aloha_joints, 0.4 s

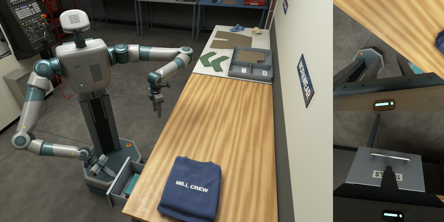R joints 40 35 -86 98 7 -31 49, 586 -39 730, 54 54 -65, -71 71 0, 0. L joints 83 69 -88 136 84 -89 -23, 419 332 1008, 0 1 -100, 100 0 0, 59. Torso joints 788. Base. Camera 1465 -91 1941, -70 33 -63, 44 90 -2
[1.440, 1.201, -1.537, 2.372, 1.468, -1.547, -0.399, 0.46, 0.701, 0.619, -1.503, 1.716, 0.128, -0.534, 0.863, 0.00, 0.788, 0.000, 0.000, 0.000]

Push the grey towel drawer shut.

[1.440, 1.202, -1.537, 2.371, 1.469, -1.547, -0.400, 0.46, 0.773, 0.508, -1.534, 1.587, 0.182, -0.517, 0.862, 0.00, 0.788, 0.000, 0.000, 0.000]
